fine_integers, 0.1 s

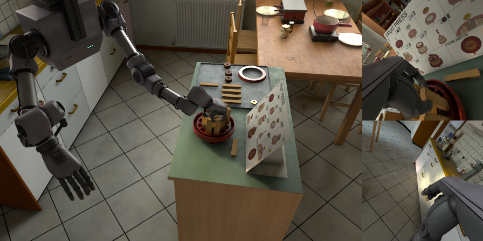R 592 -425 1182, 0 0 -100, 100 0 0, 96, tips 15 -12 123, 26 105 124, 5 106 125, -16 106 122, -40 102 103. L 665 290 957, -9 12 -99, -57 -82 -5, 12, tips 15 -27 124, 22 -63 126, 5 -45 64, -12 -43 57, -28 -40 52. Base. Camera 1206 -638 1929, -47 57 -67, 78 62 -3
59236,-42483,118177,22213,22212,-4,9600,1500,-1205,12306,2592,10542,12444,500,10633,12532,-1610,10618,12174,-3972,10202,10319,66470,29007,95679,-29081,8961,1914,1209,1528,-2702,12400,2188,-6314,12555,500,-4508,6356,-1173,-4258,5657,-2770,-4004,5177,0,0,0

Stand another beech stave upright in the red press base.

59232,-42489,118179,22213,22212,-6,9600,1499,-1201,12307,2592,10539,12445,500,10631,12533,-1610,10615,12175,-3972,10200,10320,66313,29188,95067,-29079,8963,1914,0,1707,-3393,12307,2185,-5579,12356,500,-4529,6327,-1172,-4261,5642,-2771,-4001,5184,1,0,-1
